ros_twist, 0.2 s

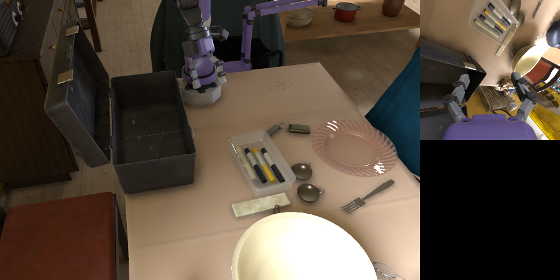R 302 -26 240, 49 15 -86, 64 60 47, 78. Camera 1054 -183 763, -72 15 -68, 21 98 0

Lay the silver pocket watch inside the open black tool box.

twist: {linear: {x: 0.087, y: 0.081, z: -0.046}, angular: {x: 0.34, y: 0.27, z: -0.62}}
gripper: {position: 0.078}
